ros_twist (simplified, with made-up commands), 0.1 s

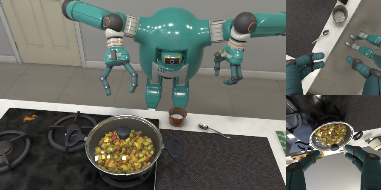R 624 -179 246, 63 19 -75, -5 98 20, 65, tips 0 -44 146, 12 39 147, -12 39 147. L 460 204 208, 0 -10 -100, -89 -45 5, 52, tips 0 41 141, 12 -28 131, -12 -28 131. Camera 1271 -35 756, -77 -8 -63, -11 99 1

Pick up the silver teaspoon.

right_twist: {linear: {x: 0.154, y: 0.027, z: -0.017}, angular: {x: 0.18, y: -0.65, z: 0.01}}
right_gripper: {position: 0.061}
right_thumb: {thumb_x: 0.000, thumb_y: 0.022, thumb_z: 0.000}
right_index: {index_x: 0.000, index_y: 0.000, index_z: 0.000}
right_middle: {middle_x: 0.000, middle_y: 0.000, middle_z: 0.000}
left_twist: {linear: {x: 0.136, y: 0.027, z: -0.176}, angular: {x: -0.06, y: -0.07, z: -1.11}}
left_gripper: {position: 0.036}
left_thumb: {thumb_x: 0.000, thumb_y: -0.042, thumb_z: -0.023}
left_index: {index_x: 0.000, index_y: 0.000, index_z: 0.000}
left_middle: {middle_x: 0.000, middle_y: 0.000, middle_z: 0.000}
